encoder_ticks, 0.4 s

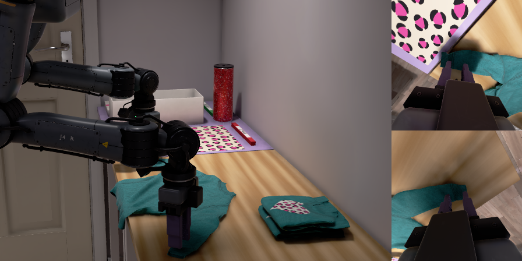R joints -18 -3 9 108 -26 -89 41, 319 -263 32, 0 0 -100, -42 -91 0, 30. L joints -31 -7 7 117 30 -85 2, 227 301 34, -1 -1 -100, 67 -74 0, 27. Torso joints 625. Base. Camera 298 -1395 595, 5 96 -28, 100 -5 1
1844,2019,2155,3272,1756,1034,2515,30,1695,1966,2128,3381,2390,1076,2074,27,625,0,0,2048

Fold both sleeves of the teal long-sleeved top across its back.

1849,2042,2139,3230,1767,1073,2526,30,1711,1933,2157,3338,2373,1116,2051,27,625,0,0,2048
